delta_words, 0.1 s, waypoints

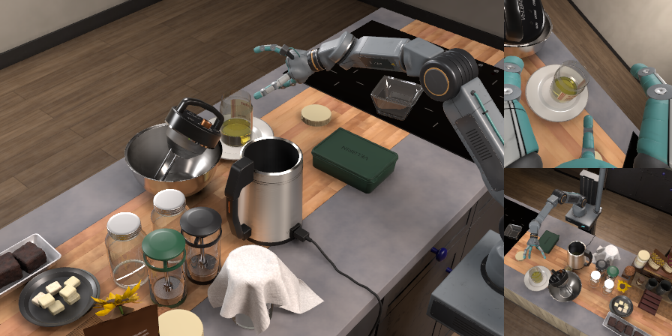R 47 1007 1649, -83 49 28, 29 -5 96, 142, tips 0 -99 137, 66 38 146, -53 31 147. Camera 1235, 1 63 78, 100 -1 0

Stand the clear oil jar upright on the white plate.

done
